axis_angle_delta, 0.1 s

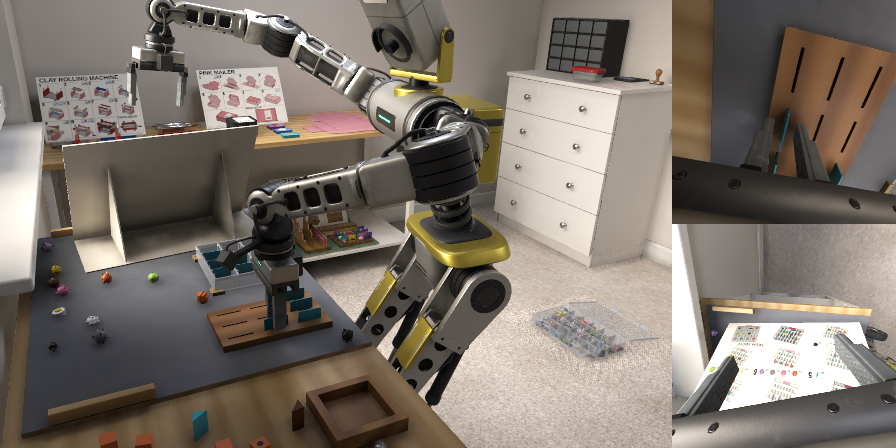R 586 -318 317, 15 0 -99, -88 -45 -13, 110. L 394 289 42, 0 0 -100, 18 -98 0, 24. Base. Camera 501 1127 551, -23 -90 -37, -97 24 1

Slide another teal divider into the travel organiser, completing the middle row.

left position: 0.0 0.0 0.0; rotation: -0.59 -0.67 0.46 0.1; gripper: 0.2
